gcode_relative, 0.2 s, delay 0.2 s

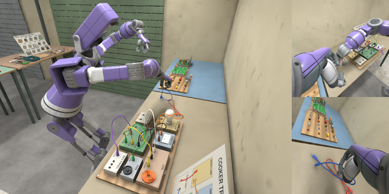R 604 92 115, 6 -9 -99, 88 48 1, 0, tips 18 40 107, 19 53 108, 7 45 63, -10 42 57. L 426 192 361, -24 -28 -93, -77 64 0, 14, tips 17 -27 106, 17 -67 108, 6 -44 74, -10 -40 66. Base. Camera 395 -999 694, 5 86 -50, 100 -5 1

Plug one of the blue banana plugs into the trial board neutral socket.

T1 G91 G1 X-8.8 Y16.6 Z41.5 A1.0 B0.0 C3.4 S0.0
T2 G91 G1 X0.0 Y0.0 Z0.0 A0.0 B0.0 C0.0 S14.1
